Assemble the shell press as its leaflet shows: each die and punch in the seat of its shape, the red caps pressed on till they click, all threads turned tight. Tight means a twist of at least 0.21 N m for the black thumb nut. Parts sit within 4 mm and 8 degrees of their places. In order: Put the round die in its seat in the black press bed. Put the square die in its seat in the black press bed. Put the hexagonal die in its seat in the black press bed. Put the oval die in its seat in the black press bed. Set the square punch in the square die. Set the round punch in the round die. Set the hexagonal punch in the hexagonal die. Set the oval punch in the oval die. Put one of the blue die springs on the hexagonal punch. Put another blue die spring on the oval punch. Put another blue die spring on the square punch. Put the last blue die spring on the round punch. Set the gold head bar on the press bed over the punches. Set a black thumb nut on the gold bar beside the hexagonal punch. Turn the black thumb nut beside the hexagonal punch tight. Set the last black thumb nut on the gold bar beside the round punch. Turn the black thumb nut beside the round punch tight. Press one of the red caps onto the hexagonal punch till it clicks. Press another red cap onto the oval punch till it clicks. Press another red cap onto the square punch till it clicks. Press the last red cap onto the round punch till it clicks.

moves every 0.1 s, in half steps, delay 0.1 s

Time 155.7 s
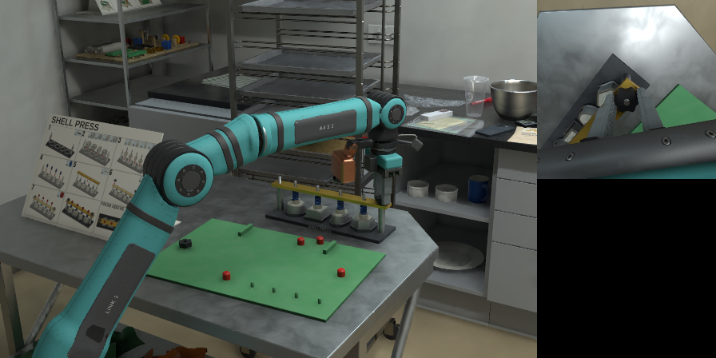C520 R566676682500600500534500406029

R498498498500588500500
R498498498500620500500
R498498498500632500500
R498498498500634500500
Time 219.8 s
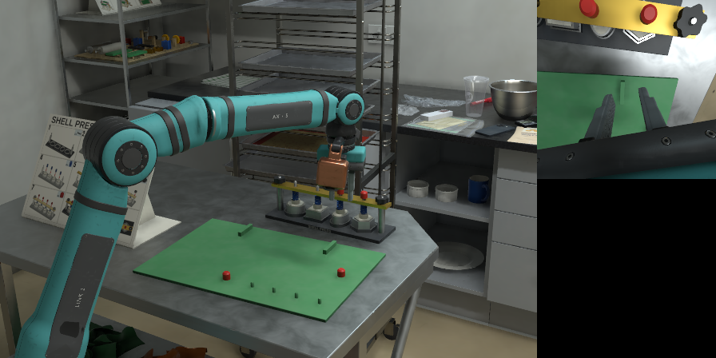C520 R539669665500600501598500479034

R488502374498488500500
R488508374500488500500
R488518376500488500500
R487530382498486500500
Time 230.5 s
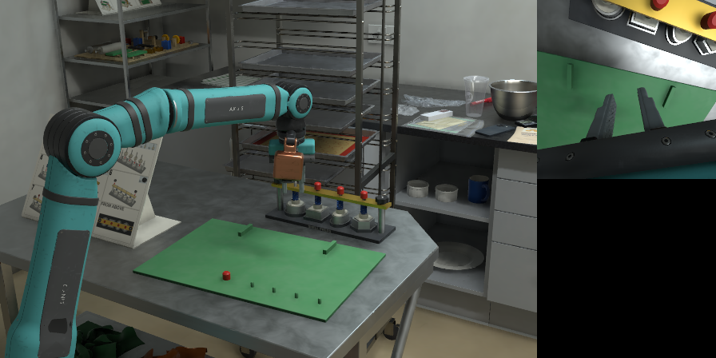C520 R509668681501600500600499494034

R424496390
R424496390
R424498390
R422498390
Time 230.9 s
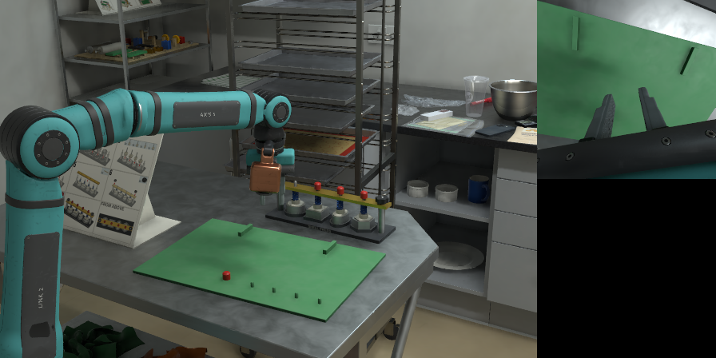C520 R494668660501600500600499494034

R422502390
R424506390
R424518392
R427532397
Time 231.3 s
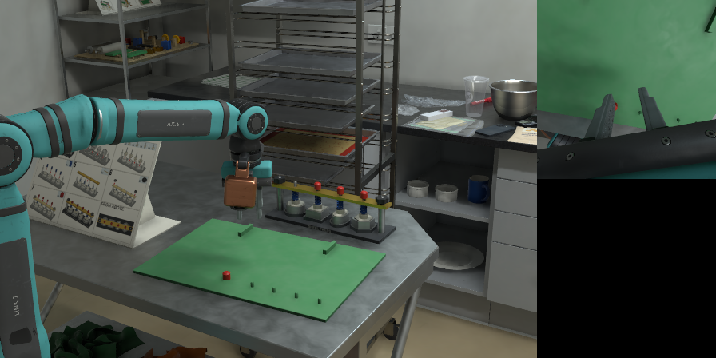C520 R481670641501600500600499494034

R434552409
R447570427
R465572450
R480560474
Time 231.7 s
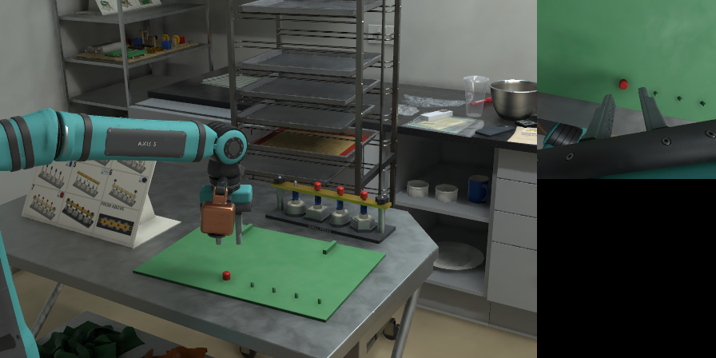C520 R472681627500600500600500494034

R491536489
R496516496
hold
hold
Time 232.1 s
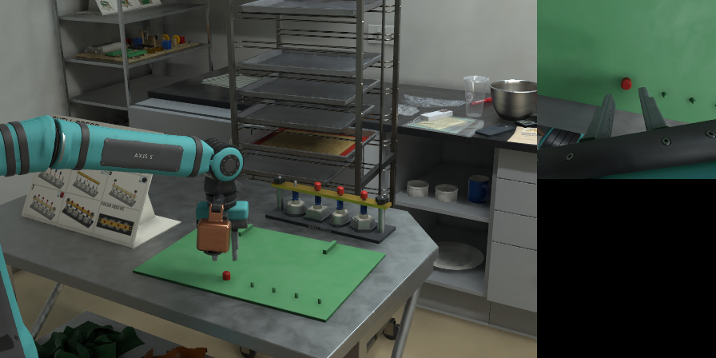C520 R471685626500600500600500494034

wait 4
R498498502
hold
hold
hold
R500512500502502502500
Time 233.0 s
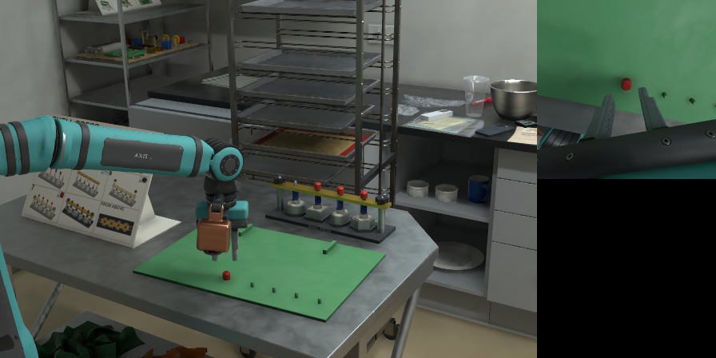C520 R471685627500600500600500494034

R500526500
R500542500
R500548500
R498544500
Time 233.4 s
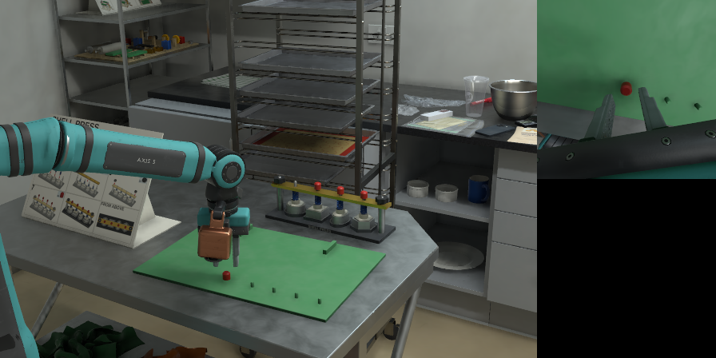C520 R471690627499600500600501493034

R498534500
R498520498
hold
hold
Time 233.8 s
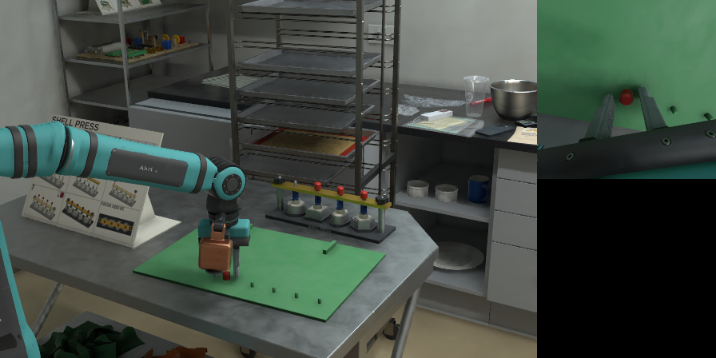C520 R471696627499600500600501493034

R498498500500500500466
hold
hold
hold
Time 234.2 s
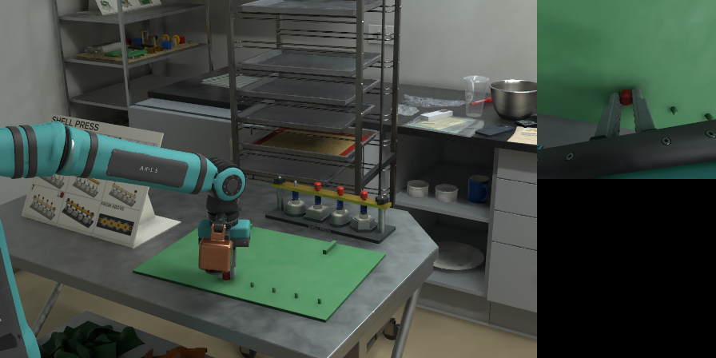C520 R471697627499600500600501493017

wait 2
R500478498
R500456500
R502424504
R503400510
R512384525
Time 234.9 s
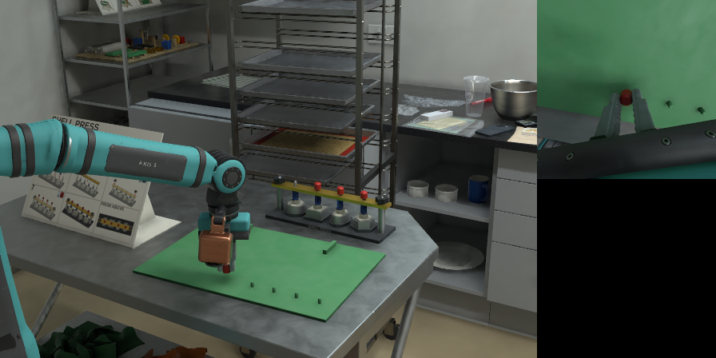C520 R471688627499600500600501493017

R518384542
R530396565
R538412584
R547434601
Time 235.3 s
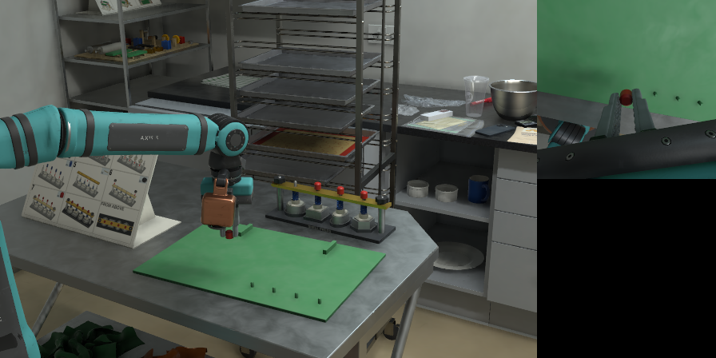C520 R474671633499600500600501493017

R550454611
R553474618
R553488620
R555496620
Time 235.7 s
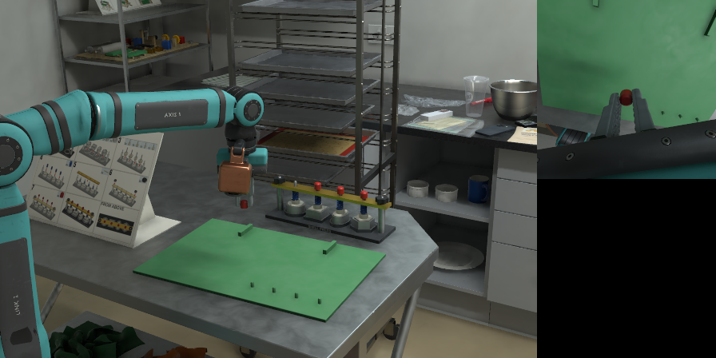C520 R483662651499600500600501493017

R555498620
R555498620
R553500620500498498500
R555500618
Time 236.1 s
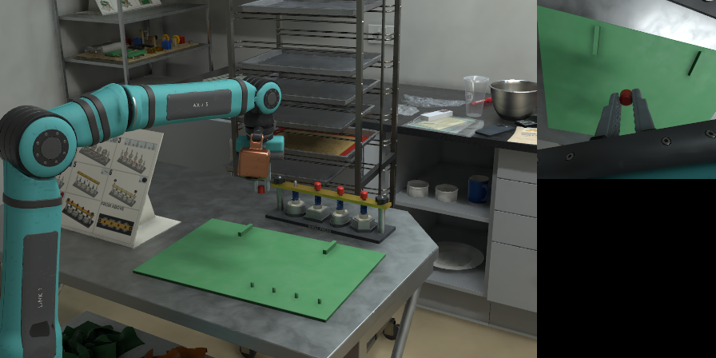C520 R493661672499600500600501494017

R553500618
R555500618
R555500618
R553504616
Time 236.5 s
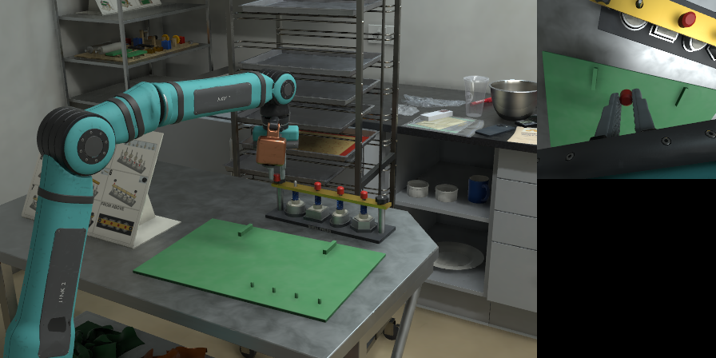C520 R504662696500600499600500494017

R550508607
R540514586
R528516561
R515512532
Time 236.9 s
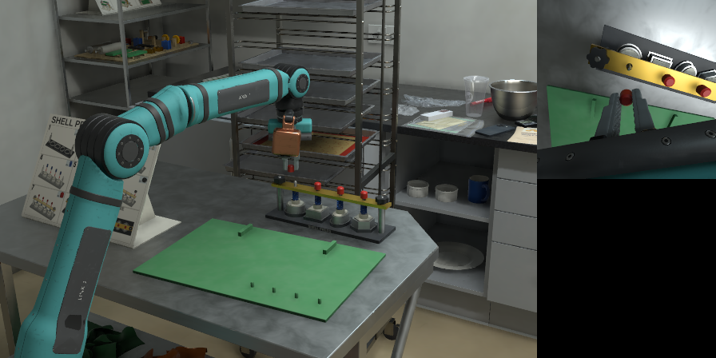C520 R512664714500600499600500494017

hold
hold
hold
hold
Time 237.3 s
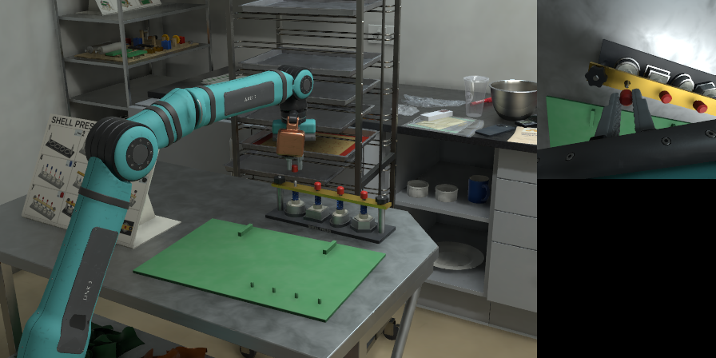C520 R513665717500600500600500494017

hold
R500498496
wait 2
R500514496
R500530496
R500540496
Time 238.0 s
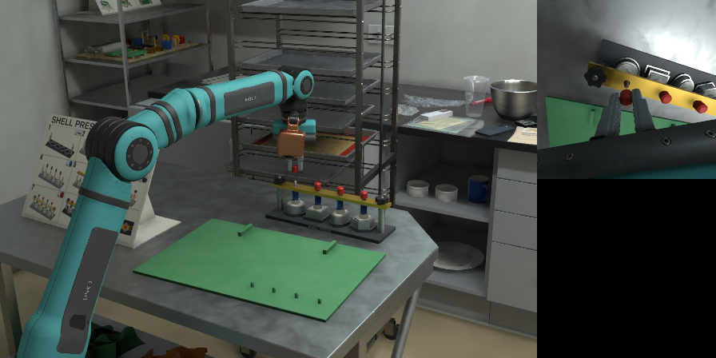C520 R513666716500600500600500494017

R500536496
R500530496
R500526496
R498524498
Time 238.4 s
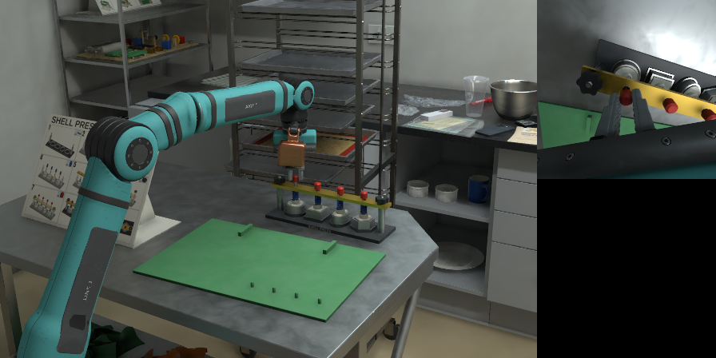C520 R514673716500600500600500494017

R498522498
R500522498
hold
hold
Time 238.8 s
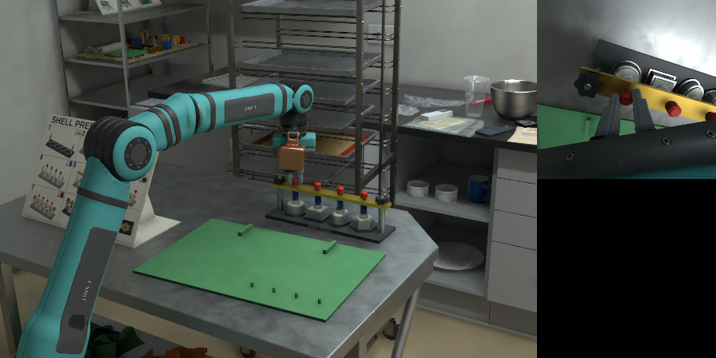C520 R513675716500600501600500494017

hold
R500512496
R500506496
R500498496
R498492496
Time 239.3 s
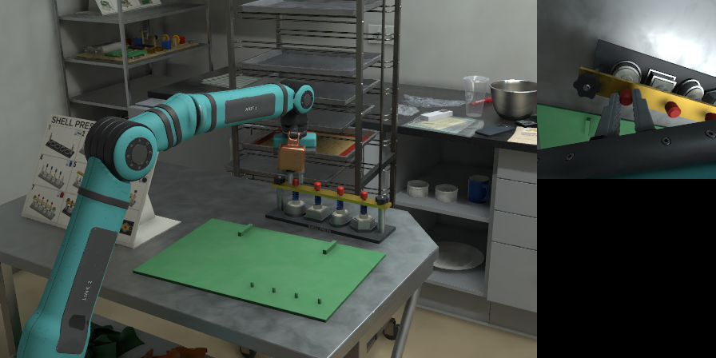C520 R514675716500600500600500494017

R498492496
hold
hold
hold
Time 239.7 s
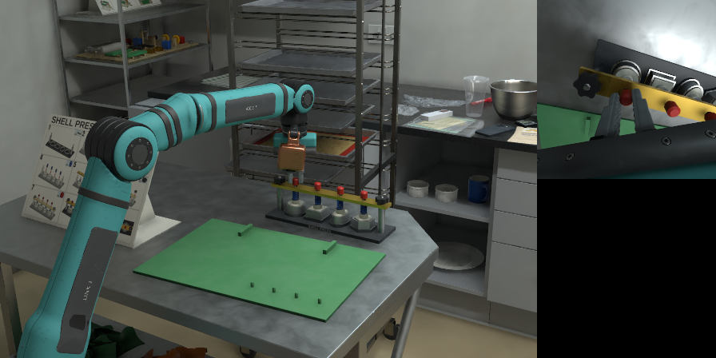C520 R514674716500600500600500494017

R498496498
R498498498500500500510
R500498498500500500508
hold
hold
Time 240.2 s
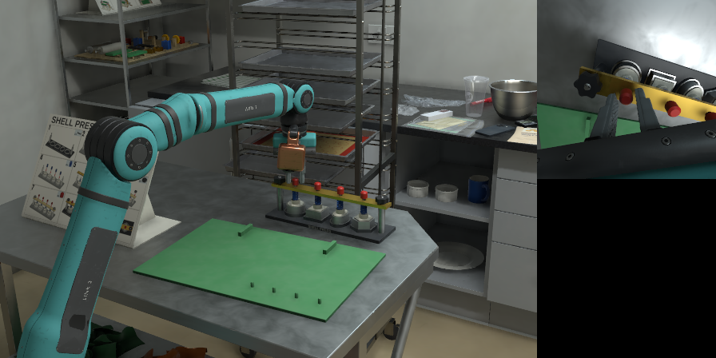C520 R514674716500600500600500494025

R498494496
R498478496
R498454496500500500535
R496418496
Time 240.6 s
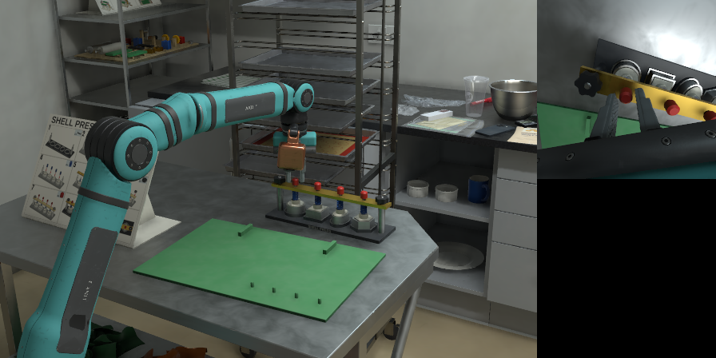C520 R513673716500600500600500494025

R493390489
R478382476
R466394459
R457430450
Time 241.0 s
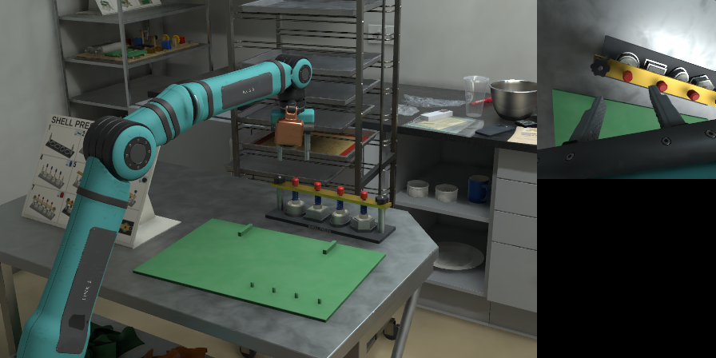C520 R512656714500600500600500494060

R458464452
R471490467
hold
hold
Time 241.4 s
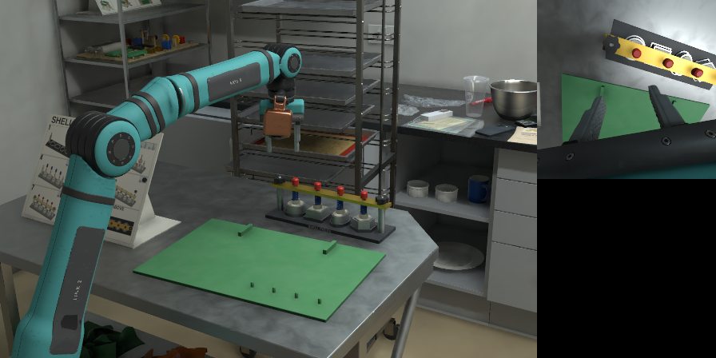C520 R505649707500600500600500494060

hold
hold
hold
hold
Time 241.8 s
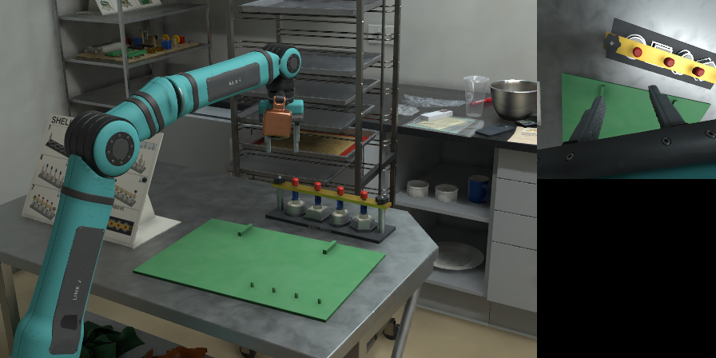C520 R505649707500600500600500494060

hold
hold
hold
hold
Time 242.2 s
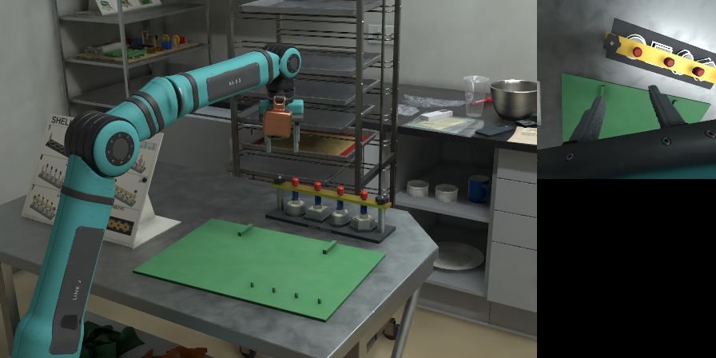C520 R505649707500600500600500494060

done
